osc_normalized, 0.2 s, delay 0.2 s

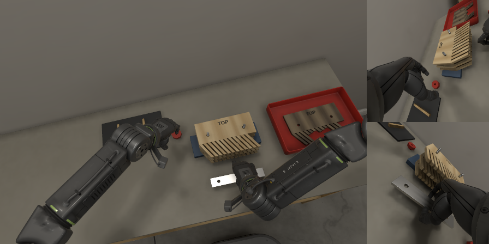R 412 -3 38, 0 0 -100, 100 -1 0, 14, tips 14 21 91, 14 57 92, 5 38 52, -9 35 47, -19 35 43. L 547 173 152, 0 0 -100, -71 71 0, 30, tips 12 -10 104, 12 -68 106, 6 -36 62, -8 -34 55, -18 -33 50. Base. Camera 268 114 814, 44 2 -90, -19 -97 -11

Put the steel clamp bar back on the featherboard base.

[0.000, 0.000, 0.000, 0.000, 0.000, 0.000, 1.00, 0.000, 0.000, 0.000, 0.000, 0.000, 0.000, 0.000, 0.000, 0.000, 0.000, 0.000, 0.000, 0.000, 0.000, 0.000, 0.000, 0.000, 0.000, 0.000, 0.000, 0.000, 0.26, 0.000, 0.000, 0.000, 0.000, 0.000, 0.000, 0.000, 0.000, 0.000, 0.000, 0.000, 0.000, 0.000, 0.000, 0.000, 0.000, 0.000, 0.000]
